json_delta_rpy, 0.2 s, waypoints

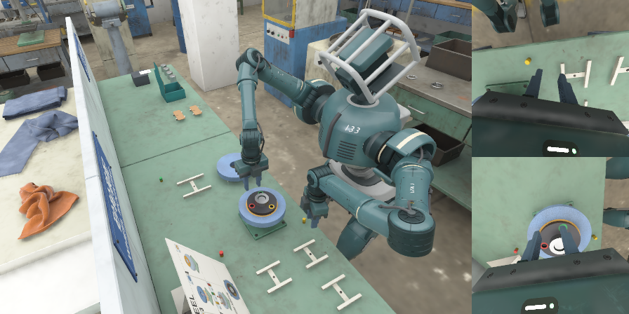R 419 -76 156, 0 1 -100, -100 6 0, 38. L 292 121 86, 1 0 -100, 35 94 1, 32. Base. Camera 771 587 912, -31 -71 -63, -89 45 -6

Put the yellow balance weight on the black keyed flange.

{"right": {"position": {"x": 10.7, "y": -49.3, "z": -22.7}, "rotation": {"roll": -0.3, "pitch": 0.0, "yaw": 0.0}, "grip": 0.29}, "left": {"position": {"x": -10.6, "y": -40.3, "z": -18.2}, "rotation": {"roll": -0.2, "pitch": 0.0, "yaw": 0.0}}}
